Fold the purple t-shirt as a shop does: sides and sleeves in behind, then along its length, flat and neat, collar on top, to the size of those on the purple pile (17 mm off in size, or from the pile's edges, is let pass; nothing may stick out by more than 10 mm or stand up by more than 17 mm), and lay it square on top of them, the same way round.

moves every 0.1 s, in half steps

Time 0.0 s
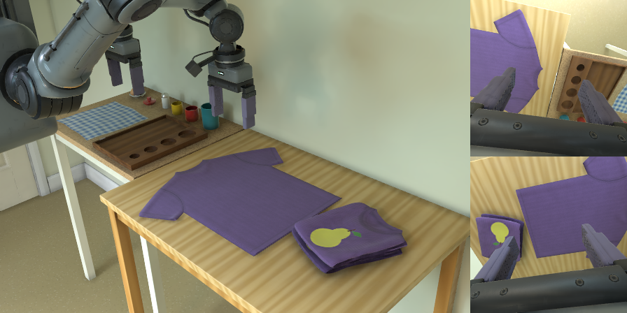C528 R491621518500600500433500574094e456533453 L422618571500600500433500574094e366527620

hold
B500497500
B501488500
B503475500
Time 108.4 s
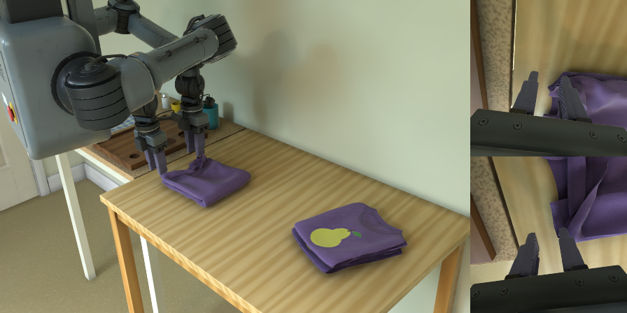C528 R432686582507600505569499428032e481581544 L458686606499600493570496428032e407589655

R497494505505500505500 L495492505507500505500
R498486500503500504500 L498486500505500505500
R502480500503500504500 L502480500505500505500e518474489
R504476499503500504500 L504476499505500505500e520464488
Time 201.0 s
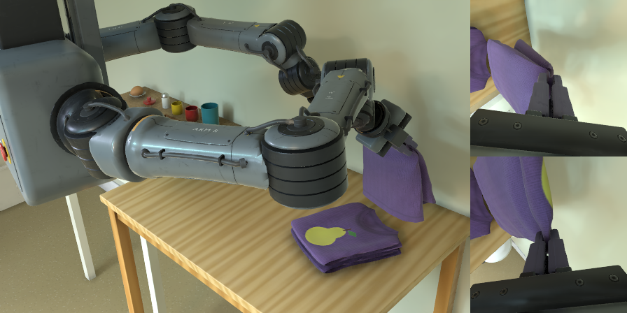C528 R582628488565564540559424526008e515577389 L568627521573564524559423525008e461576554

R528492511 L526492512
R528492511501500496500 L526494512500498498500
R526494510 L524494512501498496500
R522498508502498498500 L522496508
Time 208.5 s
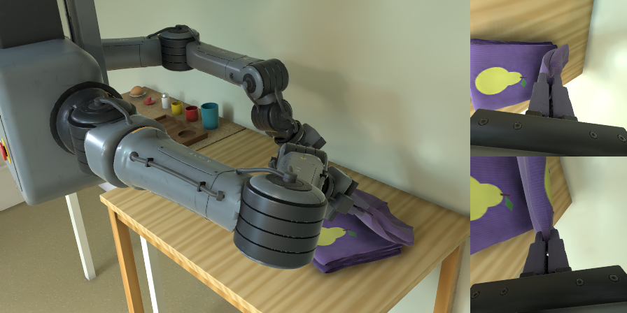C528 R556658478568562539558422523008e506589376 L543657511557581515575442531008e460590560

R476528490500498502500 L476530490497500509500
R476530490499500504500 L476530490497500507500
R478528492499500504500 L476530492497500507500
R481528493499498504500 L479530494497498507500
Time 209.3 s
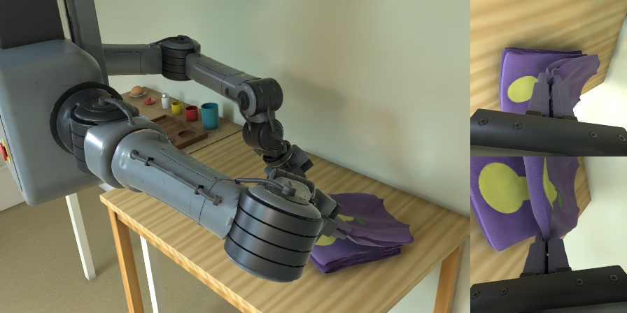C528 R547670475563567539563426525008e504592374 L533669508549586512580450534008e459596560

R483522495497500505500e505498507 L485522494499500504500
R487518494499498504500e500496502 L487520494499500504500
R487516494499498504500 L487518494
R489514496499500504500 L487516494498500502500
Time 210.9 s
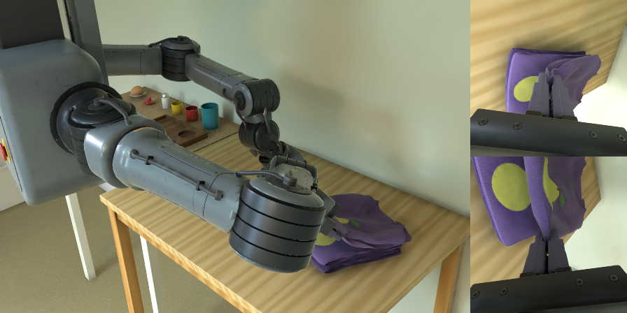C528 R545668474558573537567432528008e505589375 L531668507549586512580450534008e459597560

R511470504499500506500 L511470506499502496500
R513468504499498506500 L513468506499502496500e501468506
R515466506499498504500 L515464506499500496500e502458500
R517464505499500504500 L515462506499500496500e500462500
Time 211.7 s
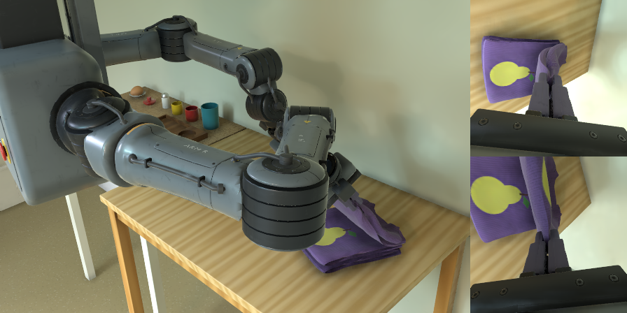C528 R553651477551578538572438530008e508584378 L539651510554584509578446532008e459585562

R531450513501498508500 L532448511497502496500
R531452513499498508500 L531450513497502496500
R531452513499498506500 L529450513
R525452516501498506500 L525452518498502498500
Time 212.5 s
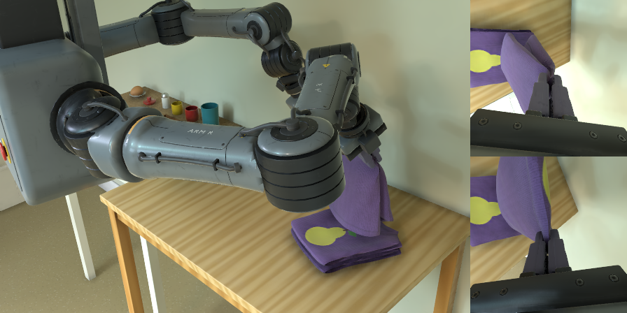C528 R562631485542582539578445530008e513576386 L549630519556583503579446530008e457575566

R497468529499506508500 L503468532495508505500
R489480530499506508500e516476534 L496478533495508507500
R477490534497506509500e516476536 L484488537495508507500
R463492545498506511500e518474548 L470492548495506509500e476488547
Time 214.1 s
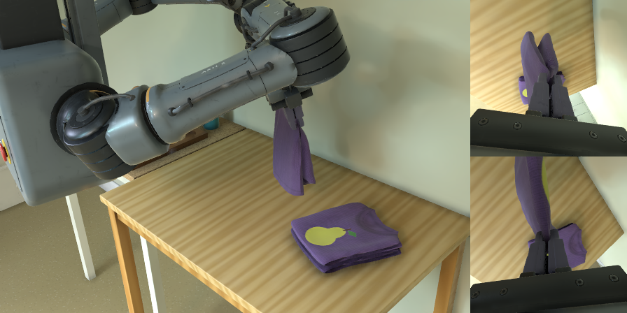C528 R526629526521593529595473518008e522555434 L520628562529594485595474518008e432562599

R470510527499504506500 L476508528499504506500e480490514
R476508526499504506500 L478508526499502506500e483482507
R480508524 L482508523499502504500e483488509
R481510519500502502500 L483510521499502504500
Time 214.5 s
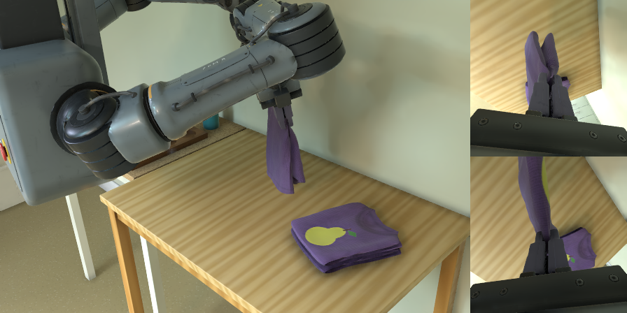C528 R521631532519594527596476516008e522555441 L515630567525595483596477516008e428560601

R483510517501502504500 L485510519501502504500
R484508515 L489510516500502502500
R488506514500502502500 L490508514500502502500
R490506512 L490506512
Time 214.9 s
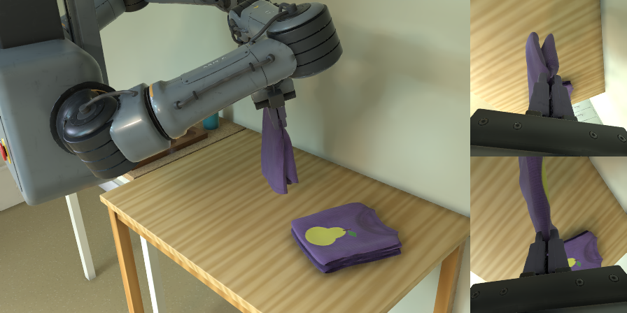C528 R518633535517595527597478514008e521556445 L513632571523596483597479515008e426561603

R491506510 L493504509498502502500
R495504505500500502500 L495504507
L498502502500500500500
hold
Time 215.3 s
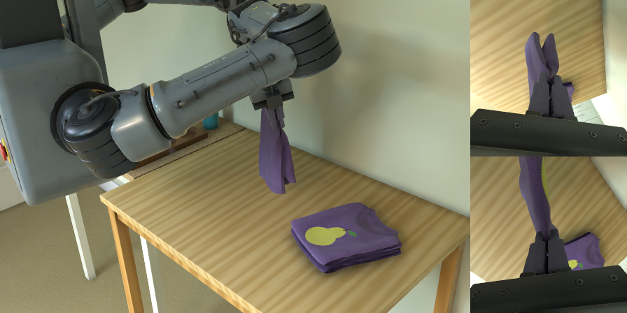C528 R517634536516595527597479514008e521556447 L512632572523596482597480514008e425561604

hold
hold
hold
hold
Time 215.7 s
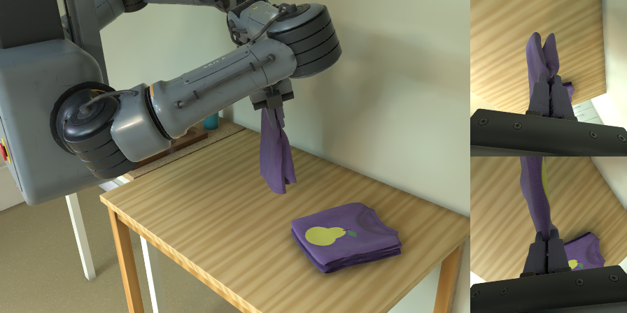C528 R517634536516595527597479514008e521556447 L512632572523596482597480514008e425561604

hold
hold
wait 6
R498508498498500500500 L496506501
R493516497 L490514500
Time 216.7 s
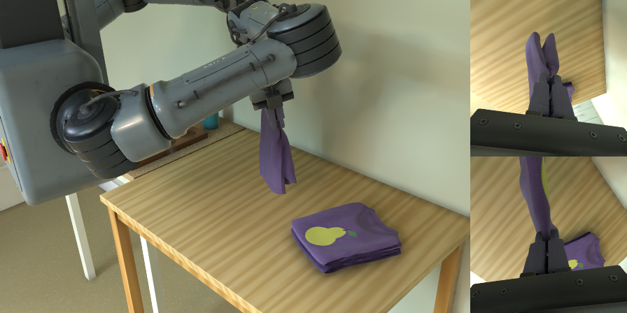C528 R517634536516595527597479515008e521556447 L512633572523596482597480514008e425562604

R487520498 L486520498
R485522496 L486522498
R483526497 L482526499500498498500
R479530497 L477530498
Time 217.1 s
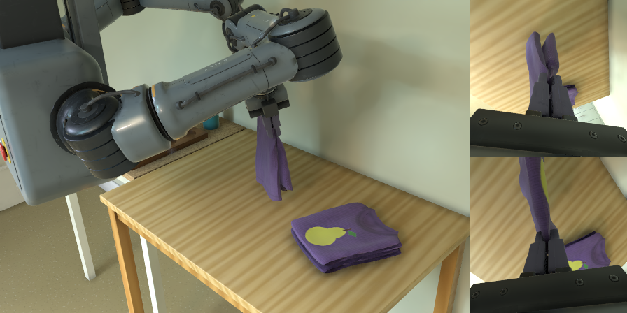C528 R514639535517595527597479515008e522559448 L508638571523596482597479515008e422565607

R475532496 L475532496
R475532496500498500500 L473532495
R471534495 L469534495
R467534496 L465534496502498502500
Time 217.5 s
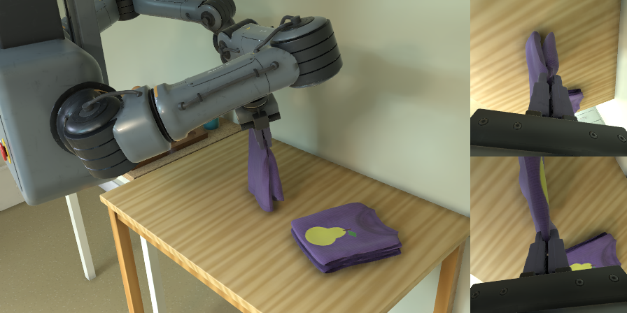C528 R508647534516595527597479516008e523562450 L502645570524596483597479515008e418569610

R462534494498500500500 L462536494
R460536493498500498500e495508527 L460536493502498500500e476512514
R456536493498500498500 L457538495e472510515
R454536494498500498500 L454536494504500499500e474514515
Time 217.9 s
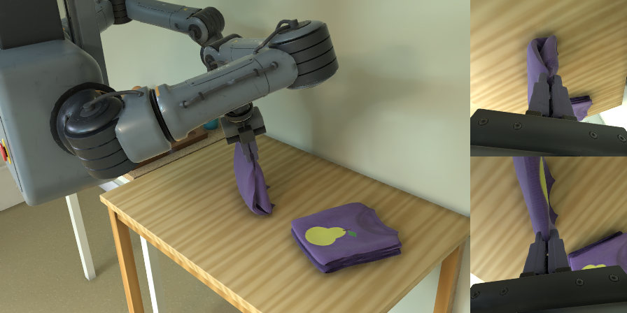C528 R499654533517595525596479516008e522565456 L493653569524596485596479516008e413572614

R456536493496500499500 L454538494504498499500
R456538493496500499500 L454538494504498499500
R459538495496500499500 L456538493504498499500
R461536495 L458538493
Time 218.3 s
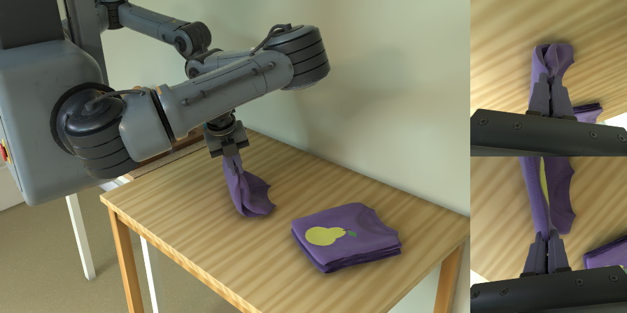C528 R490663532518596522596478516008e520569464 L484662568525596488596477517008e408576616

R462536494498498498500 L461540495502498502500
R464536494498498498500 L464538494504498501500
R467536496496500499500 L466536494504500499500
R471532495 L469534495504500499500
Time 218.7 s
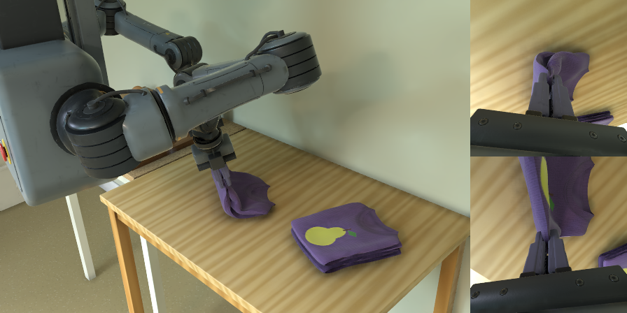C528 R482671531519596520596477517008e518573472 L476670566525596491596477517008e405581618

R473530497498500498500 L471532497502498500500
R477528496498500498500 L475528496502498500500e490510504
R477526498498500498500 L477526498502498500500e498510502
R481524497 L479524497502498500500e496512503
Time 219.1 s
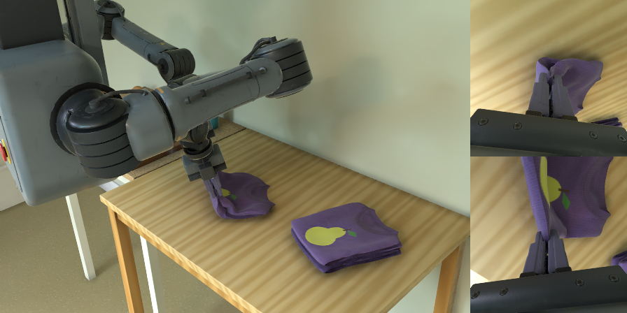C528 R476677530520596519596476518008e515578478 L470676565525597493595476518008e403584619

R483520497e487504520 L483522497502500500500e498510498
R485518496498500500500e487496518 L485518496502500500500
R492508499e488492514 L492508499
Re498498502
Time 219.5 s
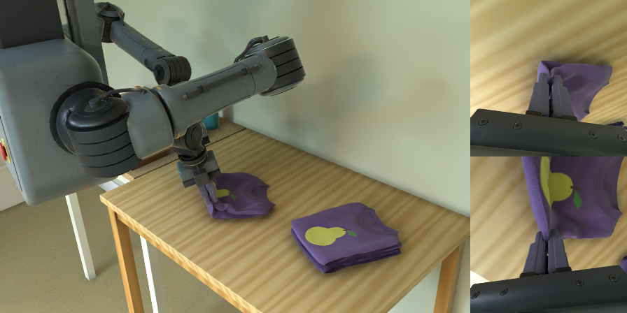C528 R473681530521596518595476518008e512578482 L467680565526597494595476518008e402585619

hold
hold
hold
R496504501500498498500 L496506499
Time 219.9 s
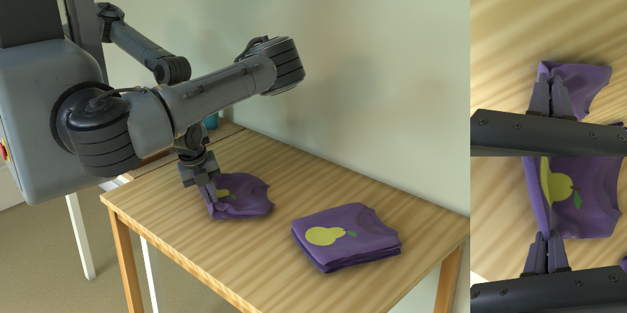C528 R473681529521596518595476518008e512578482 L467680565526597494595476518008e402585619

R494510499499498496500 L491512495502500498500
R489514498499500496500 L487514496
R485516496499500496500 L485516496501500496500
R483516497499500494500e480504526 L485518494503500495500
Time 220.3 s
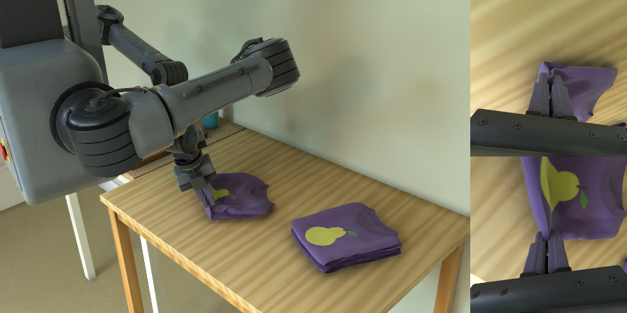C528 R471683529523596518595473519008e510580486 L464683564528596495595474518008e400588620

R481518495e473496531 L483518493503498495500
R483516495501500494500e469494534 L483516493503498495500
R483514493501500494500e473496529 L481514495501500496500
R483512495499502496500e476500524 L483514495501500496500
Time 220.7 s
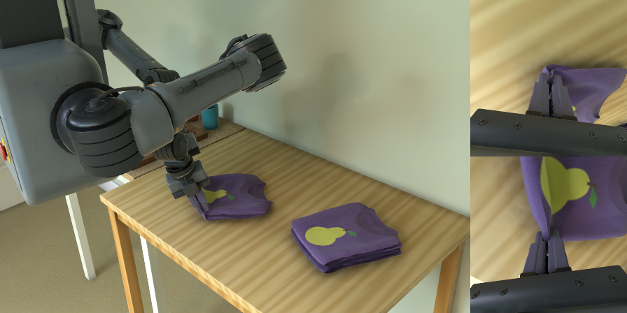C528 R467687528528594518593469519008e503579493 L460687563531595497594470518008e398591620

R485512494499502496500 L485512494
R489508496 L489508496502500498500
R491506495500500498500 L491506497502500498500
L496504499502500498500
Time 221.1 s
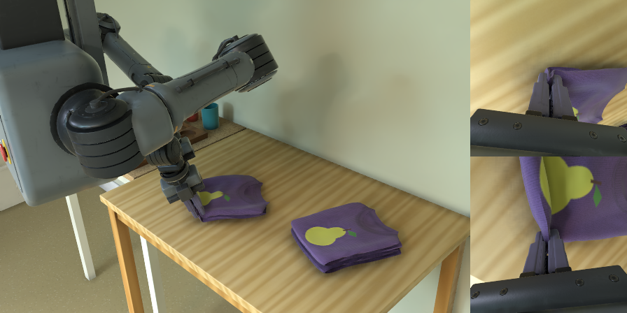C528 R465689527530594517593467518008e500580496 L458689562533594499593468518008e397593620

R498502498 L498502498
hold
hold
R496502501 L496502501
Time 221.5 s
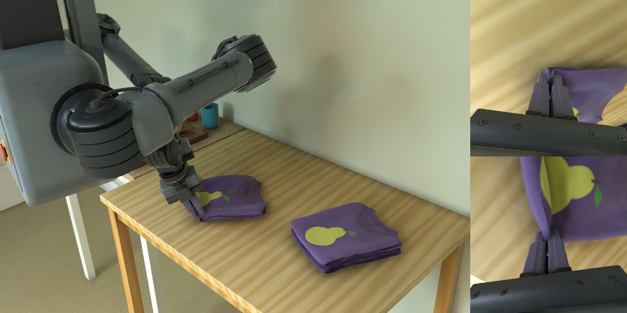C528 R465689527530594517593467518008e500581496 L458689562533594499593467518008e397593620

R492502499 L492502501
R489502498 L490502502500500498500
R487504498500498500500 L490502500
R488504500 L487504498500498498500
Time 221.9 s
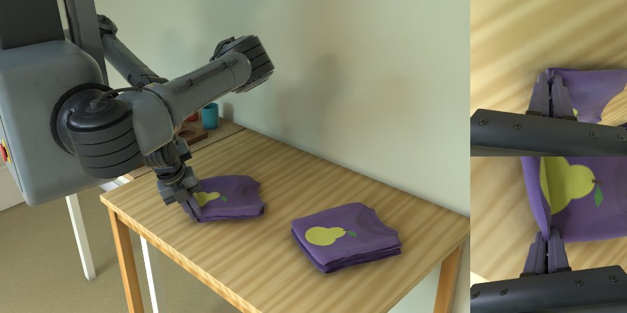C528 R463690527530594517593467519008e498581498 L456689562534594499592467518008e394594621

R490504500500500498500 L487504498501498496500
R492502499 L489504498
R494502499 L494502499
R498502498
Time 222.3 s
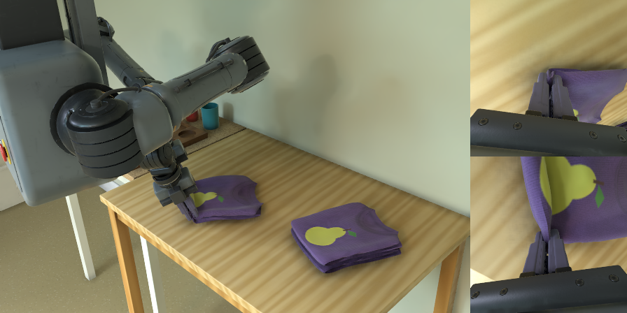C528 R461690527531594517592466519008e496582499 L454690562536593500592464519008e392595621

L498502500
hold
hold
hold
R498500500500500500508 L500500498500500500508
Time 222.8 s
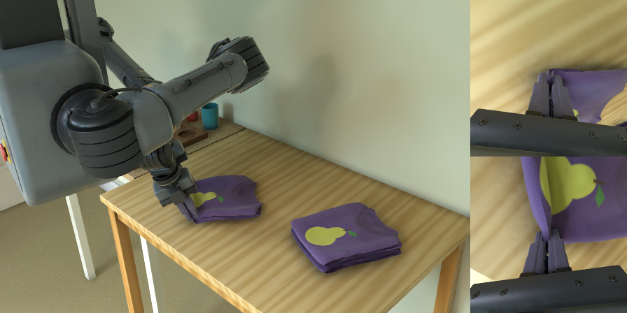C528 R461690526531593517592466519008e496582499 L454690562536593500592464519008e391595621

hold
hold
hold
hold
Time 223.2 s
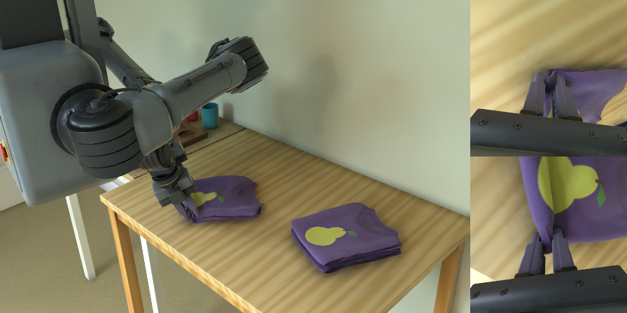C528 R460690526531593517592466519016e496582500 L453690561536593500592464519017e391595621

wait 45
R500500500500500500508 L500500500500500500508
R500500498502498500500 L498500500
R498498498502498500516 L496498499500500500516
R496496501 L495496497
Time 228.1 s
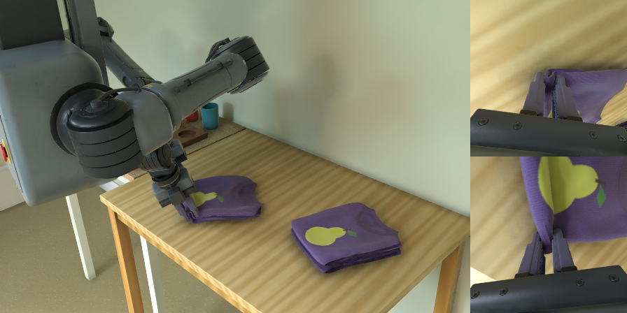C528 R460690526531593518592466519016e496582500 L453690561536593500592464519017e391595621

R496494501500500500518 L496494499500500500518
R496492499 L496492501
R494490499498500502500 L496492501500500502520
R494488499499500504500 L496488499498500502500
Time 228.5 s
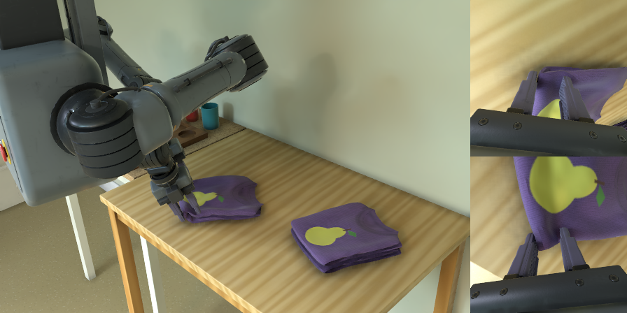C528 R459688526530594518592466519034e496581500 L452688561536593500592465519037e391594621

R494482499501500504512 L494482499499500504509
R492478499501500504500 L494478499499500504500
R494474499499502504500 L496474499497502507500
R498472500499502506500e506466489 L498472500497502509500e510470500
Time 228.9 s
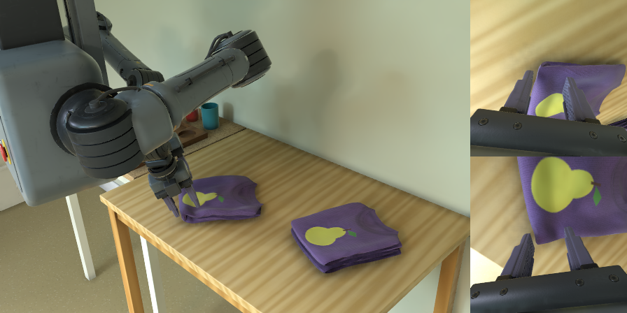C528 R458684526527595518593469519046e497578498 L451684561532595498593469519046e391591621

R502472502499500508500e507450485 L504470499497502509500
R513470504500500510500e520458472 L518470499495502509500
R525466506500502510500 L530468499494504511500
R540466509500502512500 L543466501492504514500
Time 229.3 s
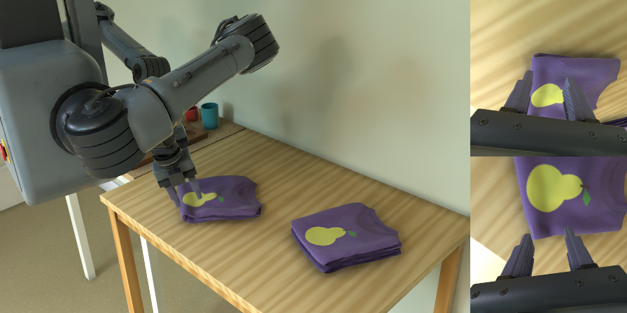C528 R460677527521596517595476518046e502569492 L454677561526597494595476517046e396584621

R546470510500502514500 L551470501492502514500
R548480510500502514500e553504432 L553480501494502513500
R549488512500502514500e551514432 L553488499492504514500
R549496512501502516500 L553494499492504514500
